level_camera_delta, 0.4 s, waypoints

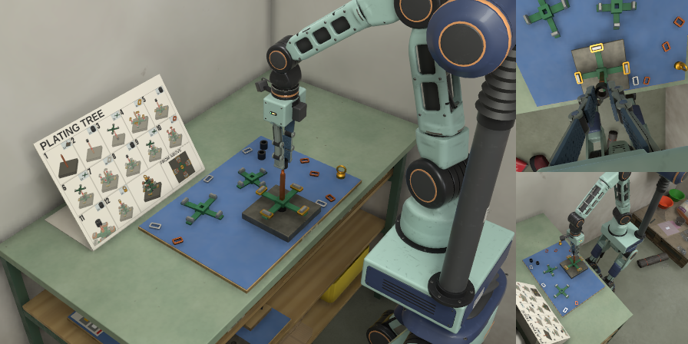R 59 954 1286, 0 100 0, 56 0 83, 21. Base. Camera 1156, 0 61 79, 100 0 0

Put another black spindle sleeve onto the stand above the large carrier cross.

R500552500500500500495 B500500500
